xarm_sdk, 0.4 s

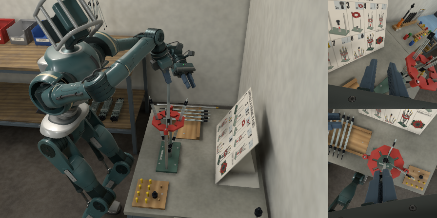R 472 1 437, 20 16 -97, 67 -74 2, 4. L 523 204 299, 57 -67 -48, -64 -73 26, 21. Base. Camera 828 -1162 1149, -25 78 -58, 95 30 -2
right.set_servo_cartesian([471.7, 0.8, 436.7, 179.0, -14.8, 42.2])
right.set_gripper_position(27)
left.set_servo_cartesian([523.4, 204.5, 298.5, 151.6, -57.1, -16.7])
left.set_gripper_position(165)
base.move(0.0, 0.0, 0.0)

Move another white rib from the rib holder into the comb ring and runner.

right.set_servo_cartesian([471.6, 4.1, 403.5, 179.6, -14.7, 65.0])
right.set_gripper_position(0)
left.set_servo_cartesian([541.1, 249.4, 199.6, 164.3, -38.0, -4.9])
base.move(0.0, 0.1, 0.0)
